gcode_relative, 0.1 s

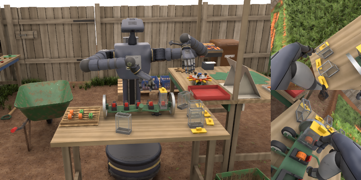R 470 53 187, 0 0 -100, 6 100 1, 43, tips 16 17 124, 24 75 125, 7 76 125, -10 41 64, -21 39 57. L 466 322 315, 0 0 -100, -100 4 0, 96, tips 15 12 123, 21 -106 124, 4 -106 125, -13 -107 122, -28 -104 102. Base. Camera 2091 -179 750, -94 9 -33, 10 99 -1

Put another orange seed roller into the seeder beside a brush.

T1 G91 G1 X1.3 Y-22.3 Z0.0 A0.0 B0.0 C0.0 S43.2
